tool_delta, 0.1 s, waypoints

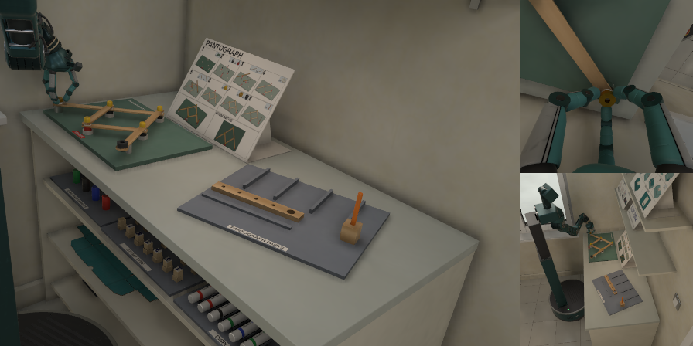R -580 552 1558, 0 100 0, -86 0 -51, 25, tips 0 -20 152, 18 11 152, -19 11 152. Base. Camera 1393, 5 43 90, 99 -12 0

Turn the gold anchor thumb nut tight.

R500500500500499411503t500499500i500499499m499500500 B500500500
